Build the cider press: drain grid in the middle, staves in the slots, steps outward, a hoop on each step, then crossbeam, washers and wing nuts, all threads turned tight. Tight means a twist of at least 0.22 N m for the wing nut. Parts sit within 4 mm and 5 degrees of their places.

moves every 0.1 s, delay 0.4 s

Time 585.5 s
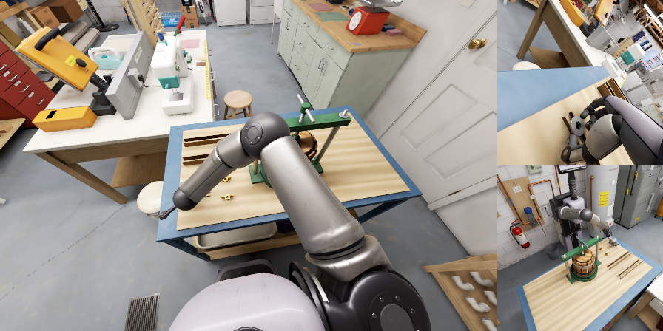C556 R443655317500600500458500591017t514518591i514560591m505536563r492534556e508559304 E490556

Rt499500499i500499499m500500499
Rt500503498i501497498m500500498r500500498
Rm500500497
Rt501505499i501496499r500500497
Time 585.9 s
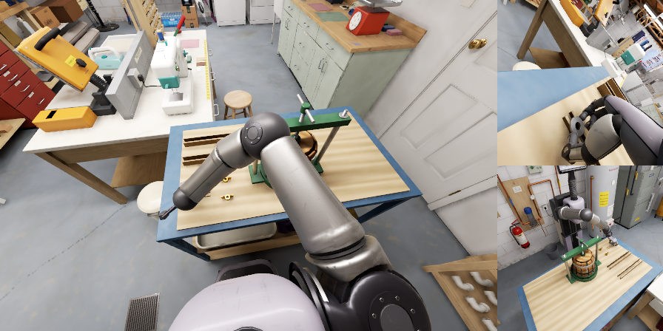C556 R443655317500600500458500591014t514519591i514556592m505536563r492534556e508559304 E490556

Ri500495499m500500497
Rt500503500m500500497r500500498
Rr500500498
Rt500503499m500500497r500500498
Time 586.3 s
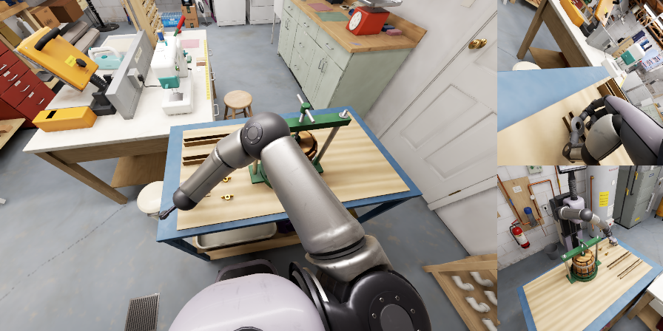C556 R443655317500600500458500591012t514521590i515556591m505536560r492534553e508559304 E490556

hold
Rm500500498r500500498
R500498500
R500496500
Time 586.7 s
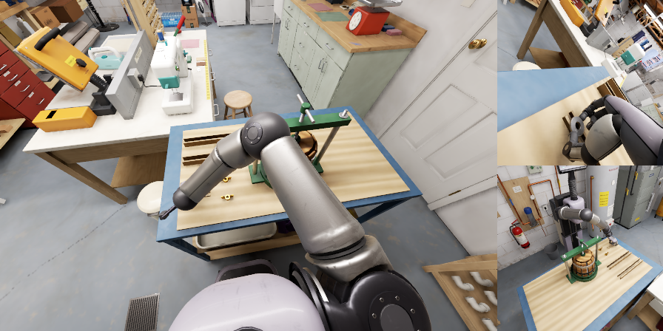C556 R443655317500600500458500591012t515521591i514556592m505536556r492534551e508559304 E490556

R500494500m500501499r500501499
R500493499
R500491499
R500490499
R500488500
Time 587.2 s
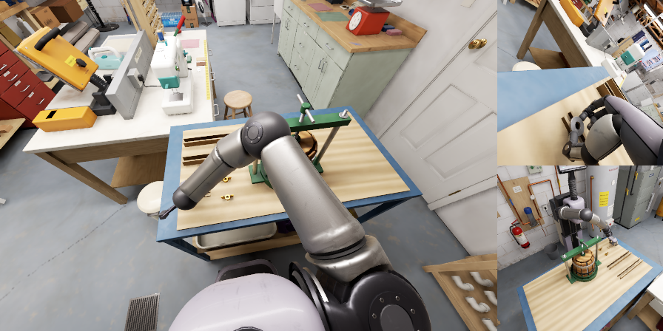C556 R443653317500600500458500591012t515521591i514556592m505537555r492534549e508558304 E490556

R500489499
R500492499
hold
hold
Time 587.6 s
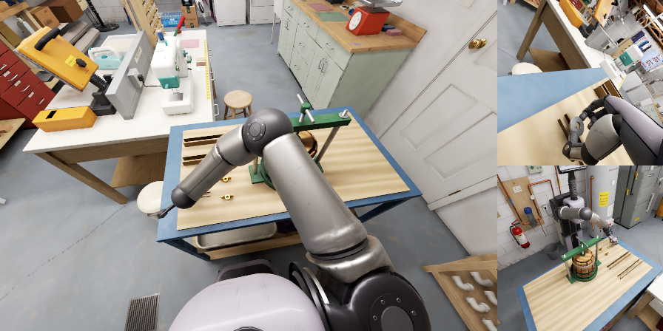C556 R443651317500600500458500591013t515521591i514556592m505537554r492535549e509556304 E490556

hold
R508487503501499500500
R516473506
R526458509502499501500
